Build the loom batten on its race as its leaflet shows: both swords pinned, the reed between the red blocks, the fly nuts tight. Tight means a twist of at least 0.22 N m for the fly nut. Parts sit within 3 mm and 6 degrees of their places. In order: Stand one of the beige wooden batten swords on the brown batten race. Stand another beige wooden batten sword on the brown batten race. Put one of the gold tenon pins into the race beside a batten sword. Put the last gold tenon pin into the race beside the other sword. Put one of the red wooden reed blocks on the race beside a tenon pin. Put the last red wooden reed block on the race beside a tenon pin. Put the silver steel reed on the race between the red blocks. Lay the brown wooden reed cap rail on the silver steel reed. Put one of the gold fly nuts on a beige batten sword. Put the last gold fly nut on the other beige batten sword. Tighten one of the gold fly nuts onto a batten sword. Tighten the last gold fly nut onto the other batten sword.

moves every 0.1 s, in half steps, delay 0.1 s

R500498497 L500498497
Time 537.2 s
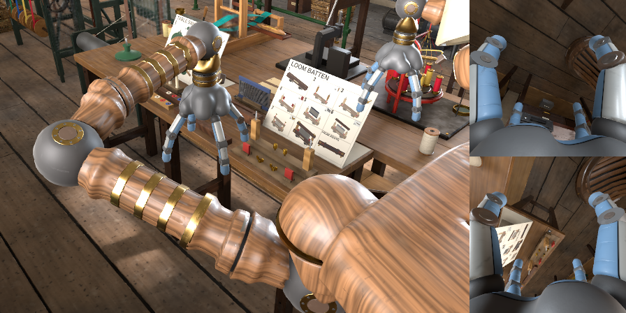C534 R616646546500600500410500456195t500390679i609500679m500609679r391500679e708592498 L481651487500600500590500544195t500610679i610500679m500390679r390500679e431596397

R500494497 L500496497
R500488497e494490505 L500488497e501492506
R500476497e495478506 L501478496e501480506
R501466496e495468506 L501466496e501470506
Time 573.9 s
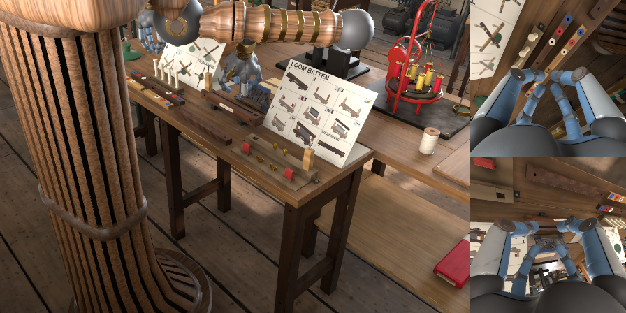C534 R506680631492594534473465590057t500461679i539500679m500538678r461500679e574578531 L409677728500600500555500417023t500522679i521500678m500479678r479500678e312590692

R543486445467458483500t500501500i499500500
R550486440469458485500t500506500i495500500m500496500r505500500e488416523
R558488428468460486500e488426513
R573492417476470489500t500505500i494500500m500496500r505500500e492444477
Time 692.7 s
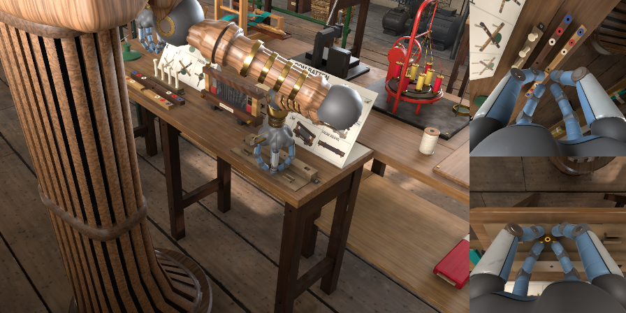C534 R535729573500600500505500600021t500480679i521500679m500521679r478500679e560618480 L409677728500600500555500417023t500522679i521500678m500479678r479500678e312590692

Rt500503498i494500497m500494497r506500497
Rt500504498i493500497m500493497r507500497
hold
hold
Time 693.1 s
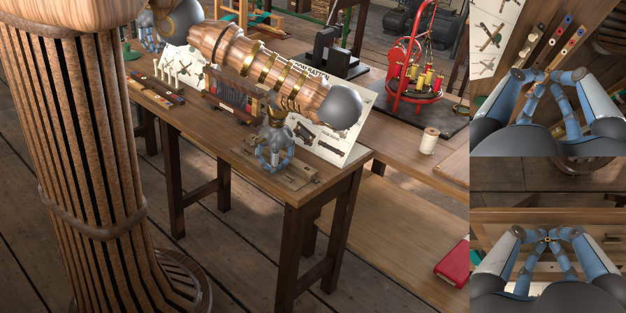C534 R535730573500600500505500600012t500484677i515500677m500516677r484500677e560619480 L409677728500600500555500417023t500522679i521500678m500479678r479500678e312590692

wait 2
R500492500 L524492488500504500500
R500480500 L552486474500510500500
R500464497 L583478462500516500500e567494534
R498452499500498500500 L604472453500520500500e586486541
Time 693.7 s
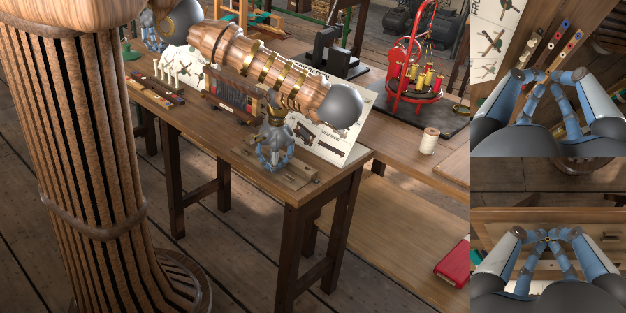C534 R535727573500600500505500600012t500484678i515500677m500516677r484500677e561616480 L417676725500600500551500414023t500522679i521500678m500479678r479500678e320590696

R498440506500488500500 L620476449500522500500e602490543
R494434518502476501500 L627486449500524500500e615500540
R488436536502454501500 L629500456500524500500e624508534
R486440552500434500500 L627510462501522498500e625516525
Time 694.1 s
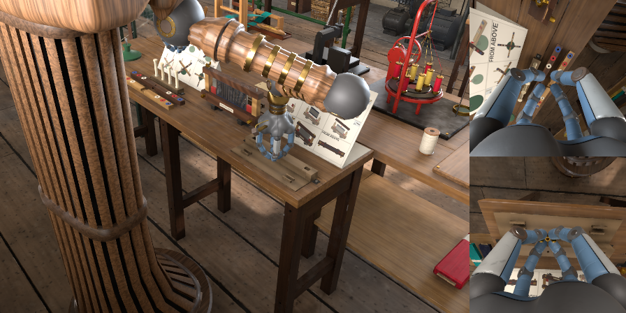C534 R535716575500600501496499600012t500484678i515500677m500516677r484500677e564610481 L440672716499600500538500407023t500522679i521500678m500479678r479500678e337588703

R482442561500424500500 L614516470500520497500e613520516
R481442563500420500500 L595518476500518497500e596518508
R481440563500420500500 L560522482501510498500e568518503
R479440562500420500500 L530524490501504498500e540516500
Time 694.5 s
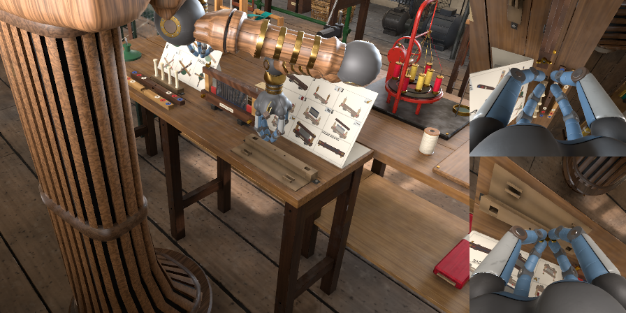C534 R532703588500600500444499583012t500484678i515500677m500516677r484500677e572595499 L465675709499600500523500403023t500522679i521500678m500479678r479500678e362591707

R478442563500420500500 L510518497
R480444565502418501500 L503508500
R481448566502418501500
R484452565500420500500e499452579 L498500499
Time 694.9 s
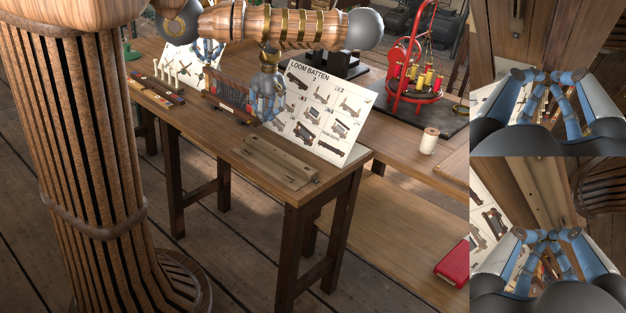C534 R527689604499600500404499528012t500484678i515500677m500516677r484500677e575579521 L470679708500600500521500402023t500522679i521500678m500479678r479500678e367593707

R487458565500420500500e496456576
R487462565502418501500e491466573
R487468568502418501500
R489478569503420500500
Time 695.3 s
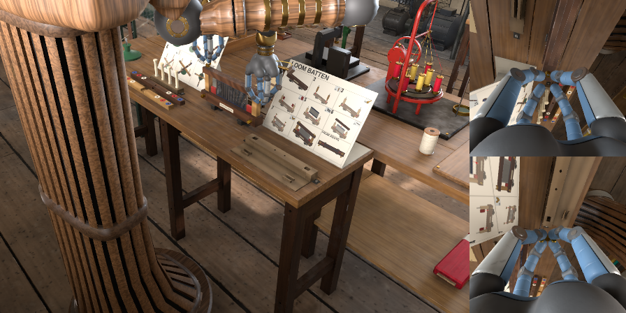C534 R525681617499600500403499475012t500484678i515500677m500516677r484500677e574572533 L470679708500600500521500402023t500522679i521500678m500479678r479500678e367593707

R492486568503420500500
R495490568501418498500e485500568
R495494571501418498500t500503499e483500567
R493498570500420500500e483510564
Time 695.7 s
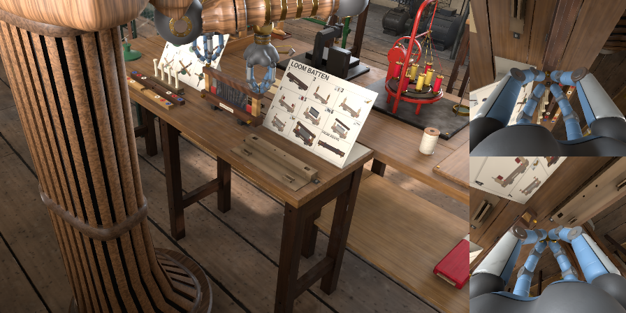C534 R523678634500600500442500419012t500484678i515500677m500516677r484500677e570570551 L470679708500600500521500402023t500522679i521500678m500479678r479500678e366593707

R495504561500430500500e484518555
R496508552503442500500e484514548
R497516538503460500500
R498518523503476500500
